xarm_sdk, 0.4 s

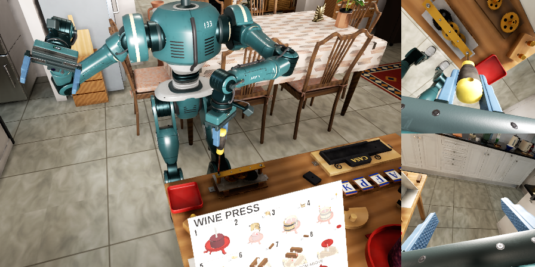R 401 -468 474, 90 -17 -41, 3 -90 43, 110. L 488 -10 241, 1 -2 -100, 62 -78 2, 33. Base. Camera 1154 -261 816, -76 21 -61, 28 96 -1
right.set_servo_cartesian([401.3, -468.2, 474.0, 133.5, -53.4, 41.9])
right.set_gripper_position(850)
left.set_servo_cartesian([488.1, -10.0, 241.5, 178.7, 0.0, 38.3])
left.set_gripper_position(252)
base.move(0.0, 0.0, 0.0)

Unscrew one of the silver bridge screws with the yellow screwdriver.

right.set_servo_cartesian([402.3, -468.1, 473.8, 133.6, -53.3, 41.9])
left.set_servo_cartesian([489.1, -10.2, 234.5, 179.0, 0.0, 87.8])
left.set_gripper_position(0)
base.move(-0.1, 0.3, 0.0)
